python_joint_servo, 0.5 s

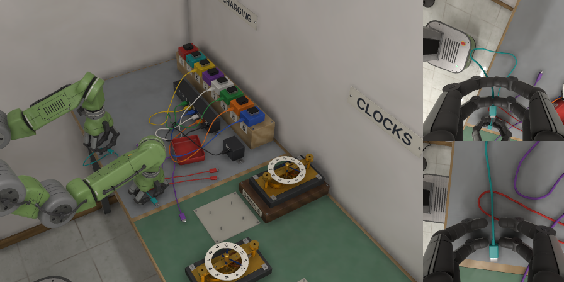R joints -12 24 0 70 156 114 146, 541 -40 803, -4 24 -97, 99 16 0, 16, tips 18 -16 131, 18 15 131, -18 16 130, -18 -16 130. L joints -8 -14 53 71 124 142 -26, 468 143 899, 0 0 -100, 93 37 0, 0, tips 19 5 130, 18 -4 130, -18 -7 130, -18 7 130. Torso joints 766. Base. Camera 232 -1020 1966, 36 64 -68, 87 -49 -1
right.servo_j([-0.203, 0.420, 0.008, 1.217, 2.730, 1.994, 2.543])
right.gripper.move(0.016)
right.move_thumb(0.018, -0.016, 0.131)
right.move_index(0.018, 0.015, 0.131)
right.move_middle(-0.018, 0.016, 0.130)
right.move_ring(-0.018, -0.016, 0.130)
left.servo_j([-0.142, -0.252, 0.927, 1.245, 2.171, 2.480, -0.450])
left.gripper.move(0.000)
left.move_thumb(0.019, 0.005, 0.130)
left.move_index(0.018, -0.004, 0.130)
left.move_middle(-0.018, -0.007, 0.130)
left.move_ring(-0.018, 0.007, 0.130)
torso.move(0.766)
base.move(0.000, 0.000, 0.000)

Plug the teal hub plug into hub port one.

right.servo_j([-0.202, 0.421, 0.006, 1.214, 2.735, 1.989, 2.543])
right.gripper.move(0.000)
right.move_thumb(0.018, -0.009, 0.131)
right.move_index(0.018, 0.006, 0.131)
right.move_middle(-0.018, 0.008, 0.130)
right.move_ring(-0.018, -0.008, 0.130)
left.servo_j([-0.053, -0.200, 1.110, 1.095, 2.011, 2.680, -0.533])
left.move_thumb(0.019, -0.017, 0.111)
left.move_index(0.018, 0.028, 0.098)
left.move_middle(-0.018, 0.026, 0.099)
left.move_ring(-0.018, -0.026, 0.099)
